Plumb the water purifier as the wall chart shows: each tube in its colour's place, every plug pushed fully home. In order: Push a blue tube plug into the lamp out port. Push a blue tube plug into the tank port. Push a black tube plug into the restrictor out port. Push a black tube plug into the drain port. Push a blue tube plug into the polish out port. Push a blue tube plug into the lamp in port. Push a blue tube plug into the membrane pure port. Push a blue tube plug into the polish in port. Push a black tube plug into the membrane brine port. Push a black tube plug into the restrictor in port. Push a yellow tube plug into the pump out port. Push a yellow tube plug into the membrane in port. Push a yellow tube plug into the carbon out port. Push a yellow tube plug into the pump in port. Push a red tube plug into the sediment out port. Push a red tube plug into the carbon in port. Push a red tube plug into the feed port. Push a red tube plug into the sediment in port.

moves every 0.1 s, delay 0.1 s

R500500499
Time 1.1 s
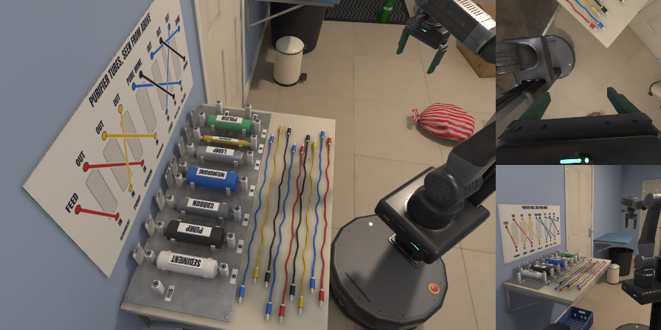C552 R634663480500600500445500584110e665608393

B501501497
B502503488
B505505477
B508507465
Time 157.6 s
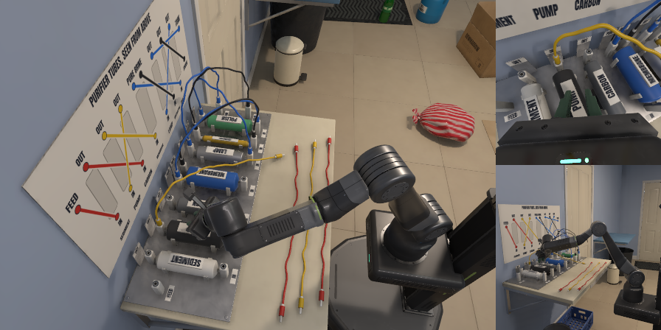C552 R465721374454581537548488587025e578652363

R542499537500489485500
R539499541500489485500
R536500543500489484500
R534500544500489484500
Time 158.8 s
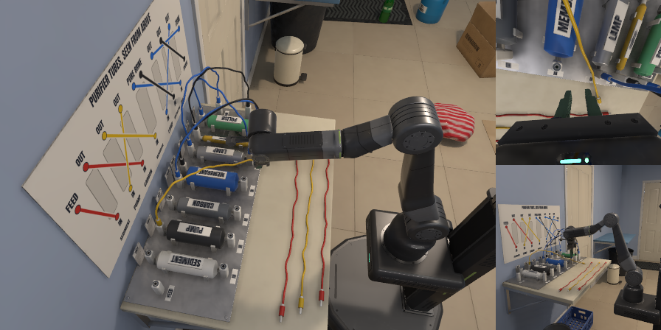C552 R513722429500597523484477596025e597639387

R534507543500489485500
R533513541500489486500
R527521534501490487500
R520527524501491488500
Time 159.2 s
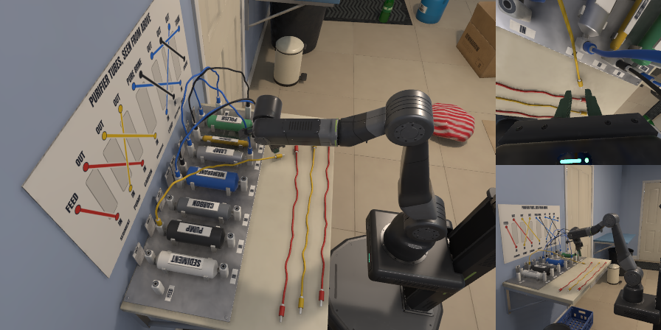C552 R527726447516596524464483592025e596640394

R512527513501494491500
R506522506501497495500
R503512502
R501504500
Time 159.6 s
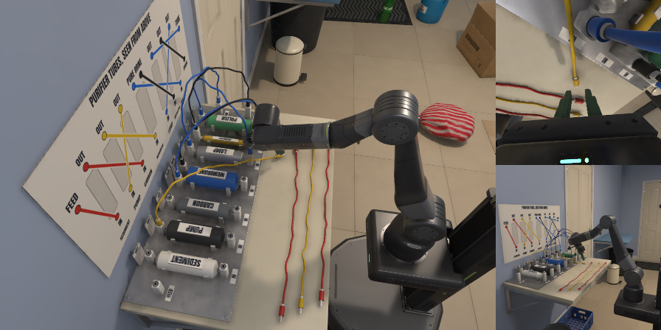C552 R532737453525593527455487588025e591643398

hold
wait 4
R500499499
R500500498
hold
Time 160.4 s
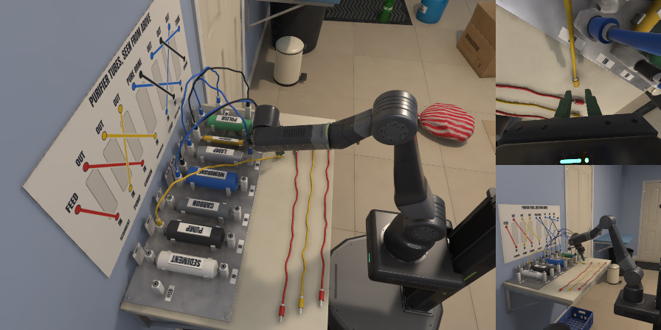C552 R531737453525593527455487588025e590644398

hold
R501499500
R501500500
R502507500
R502514500
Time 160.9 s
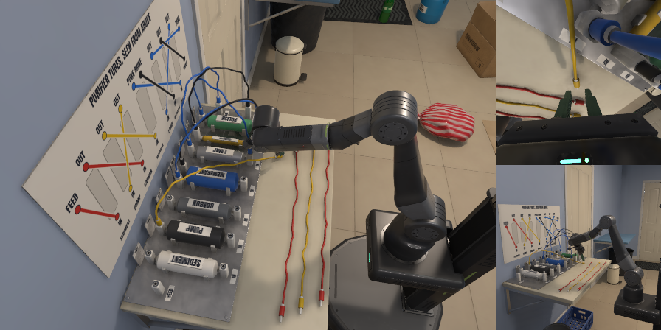C552 R531738452525593527455487588025e590644398

R502515500
R502513500
R501510500
R500507499
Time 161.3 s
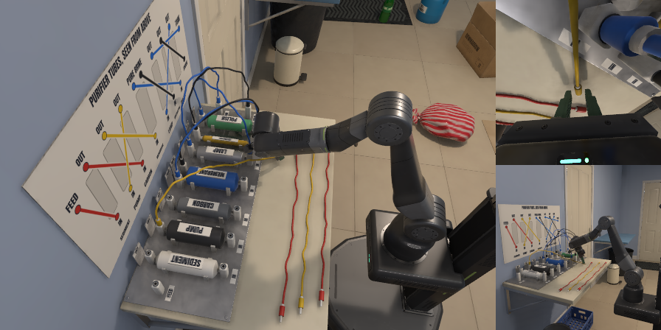C552 R532744453525593527455487588025e588645399

R501503499
hold
hold
R501500500500500500475
hold
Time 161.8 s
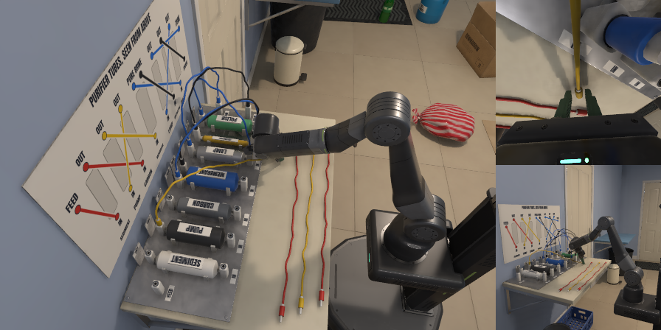C552 R532746452525593527455487588025e587645399

hold
hold
R501497499
R500486498500500501500
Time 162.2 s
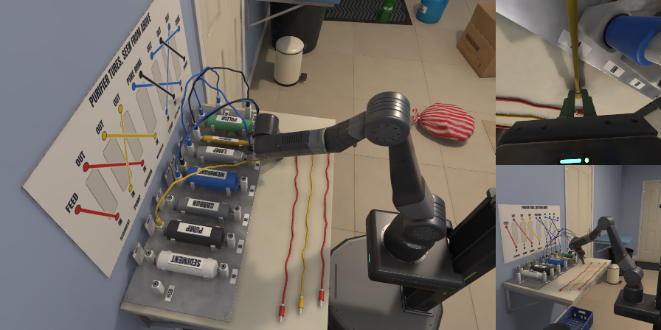C552 R532746453525593527455487588013e587646399

R499475498499501504500
R498470496496502510500
R496471493494503515500
R494473489493504517500
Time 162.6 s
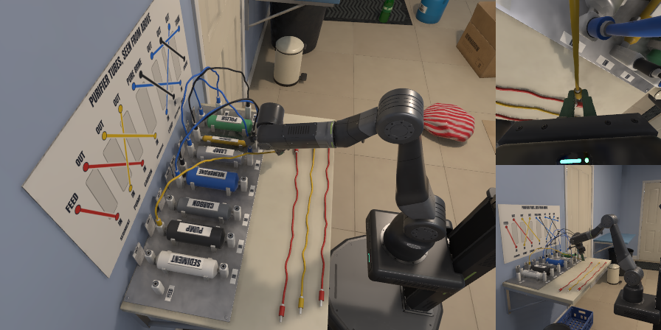C552 R531736451516596523458486590013e593642398

R493475486493504517500
R491480480493504517500
R490484475493504517500
R489485473493504517500
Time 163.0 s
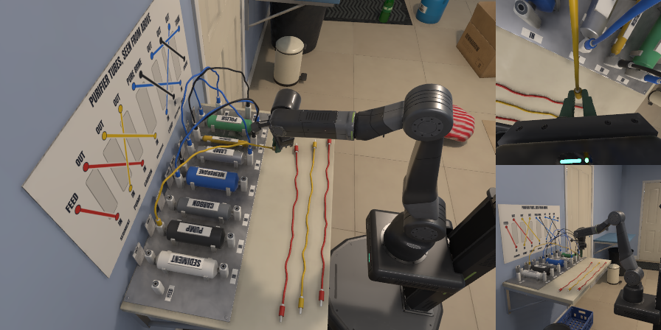C552 R527726444491599512468485593013e606636395

R490485473494503517500
R490485473494503517500
R489484473493504517500
R489484474493504517500
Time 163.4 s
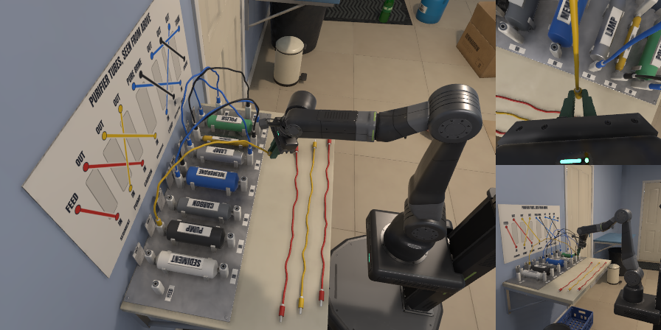C552 R522720432467594505476487596013e617632390

R489485474493503517500
R486486475493503518500
R482489477493504518500
R477496483493504517500
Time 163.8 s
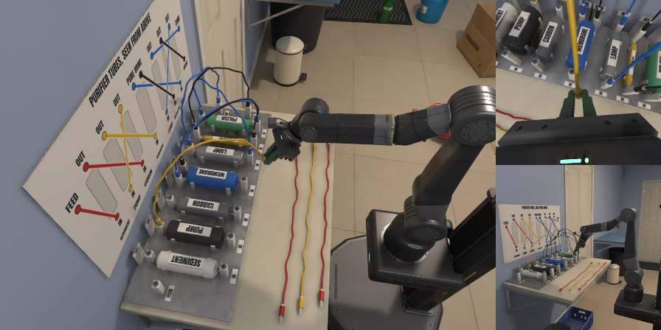C552 R516714421443582498485492599013e627631386

R473503489493503517500
R474510494494503516500
R477514497495503514500
R483515499497502509500
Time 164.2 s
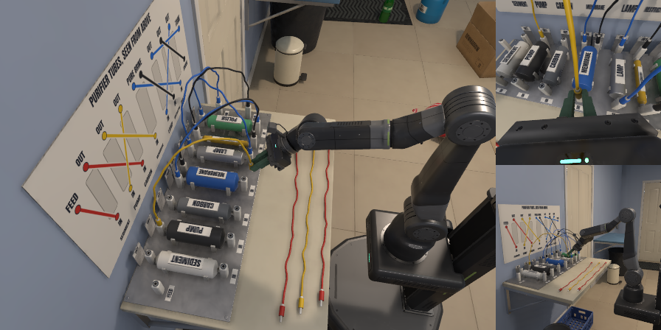C552 R504716417425566494491499600013e624631387

R488513500
R494507499
hold
R501500500
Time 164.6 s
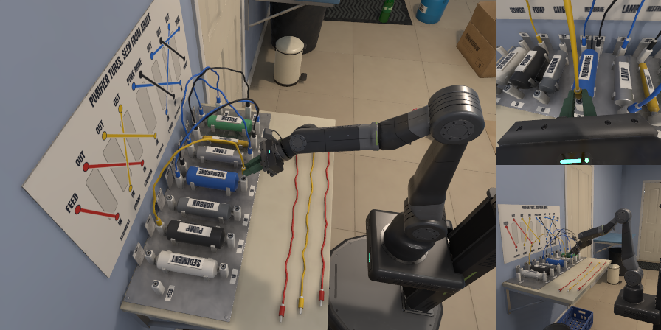C552 R499721416421561494493500600013e617632389

R501500500
hold
hold
R500504500500499501500
R500508500501499502500
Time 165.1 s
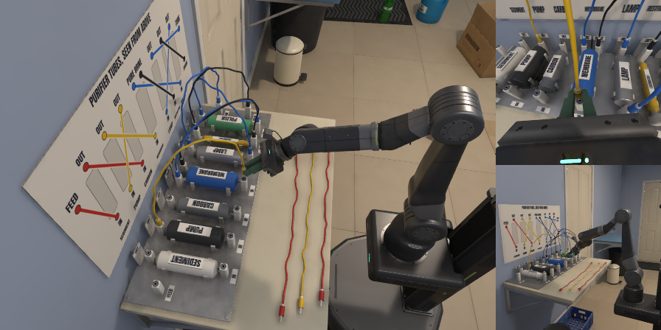C552 R500721417421561494493500600013e617632389

R500510500
R500510499
R500512500
R500513500
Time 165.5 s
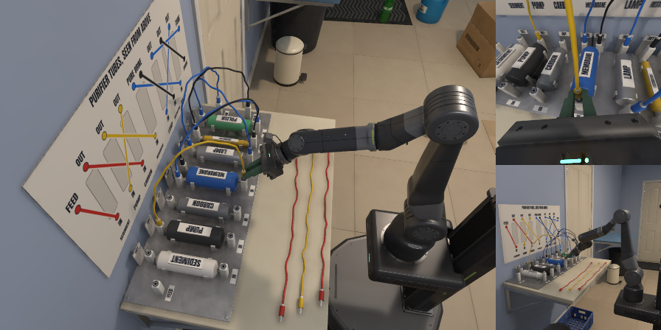C552 R499725416420560494492499600013e615633390

R499515500
R499516500
R499515500
hold
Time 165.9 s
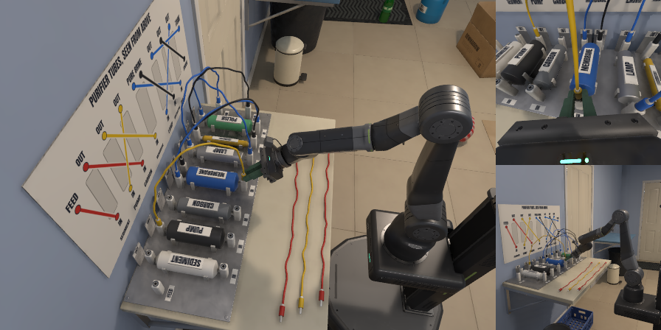C552 R499729416419558494492499600013e612634391

hold
R500506500
R501501500500500497512
R501500499
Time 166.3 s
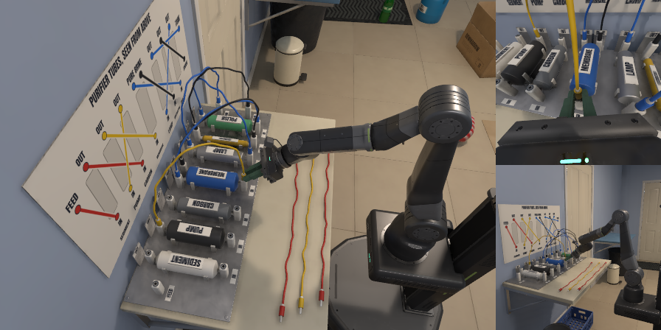C552 R499729417419558494492499600013e612634391

hold
hold
R503498500
R512491501
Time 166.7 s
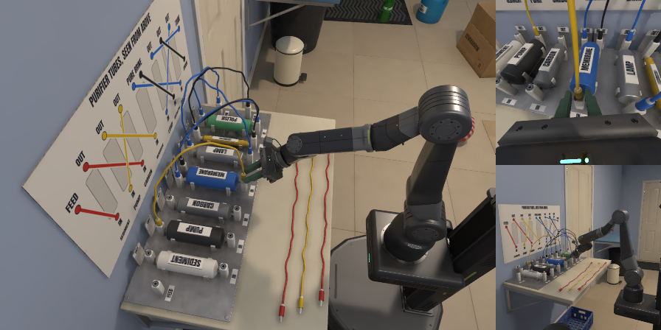C552 R499729416420560494492499600025e613634391

R522484502
R528483504496504496500
R529487504491509492500
R527492496489510490500
